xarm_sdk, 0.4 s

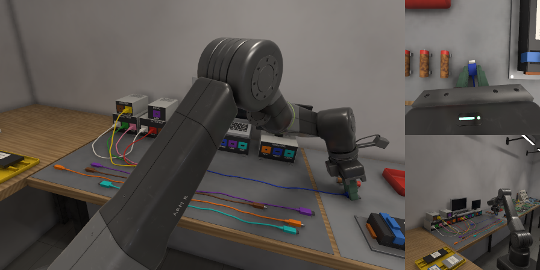R 694 -344 16, 17 -40 -90, -92 -38 0, 19. Base. Camera 27 -227 392, 79 46 -40, 53 -85 6
arm.set_servo_cartesian([693.7, -343.6, 15.7, -179.9, -25.7, -67.5])
arm.set_gripper_position(145)
base.move(0.0, 0.0, 0.0)

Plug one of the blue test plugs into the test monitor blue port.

arm.set_servo_cartesian([694.5, -345.4, 57.4, -180.0, -25.6, -65.9])
arm.set_gripper_position(0)
base.move(0.2, 0.0, 0.0)
